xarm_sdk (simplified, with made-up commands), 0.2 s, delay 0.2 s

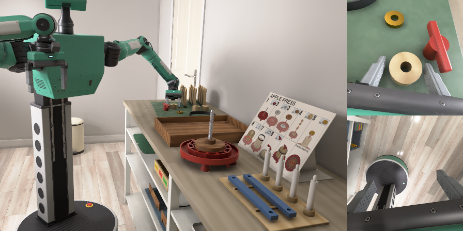R 463 -327 322, 0 0 -100, 0 -100 0, 110. L 116 765 31, 51 -53 -67, -72 -69 -1, 68. Base. Camera 1496 -883 530, -62 74 -26, 76 65 5
right.set_servo_cartesian([462.8, -326.6, 321.6, 180.0, 0.1, 0.0])
right.set_gripper_position(850)
left.set_servo_cartesian([116.1, 765.1, 30.6, -179.5, -47.7, -46.7])
left.set_gripper_position(526)
base.move(0.0, 0.0, 0.0)

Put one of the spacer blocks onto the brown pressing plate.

right.set_servo_cartesian([462.7, -326.7, 321.6, 180.0, 0.0, 0.0])
left.set_servo_cartesian([115.3, 764.8, 30.3, -179.7, -47.7, -46.5])
left.set_gripper_position(310)
